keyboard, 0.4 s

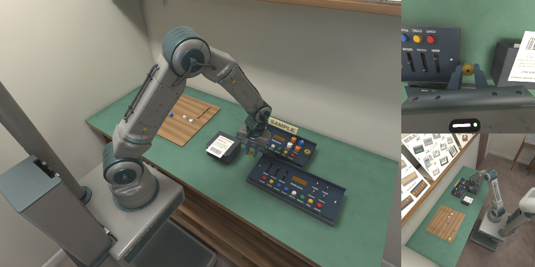R 166 718 621, -1 100 0, -88 -1 48, 23. Base. Camera 820, -4 69 72, 100 6 0

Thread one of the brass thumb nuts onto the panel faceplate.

> d29 f14 s21 q5 x23
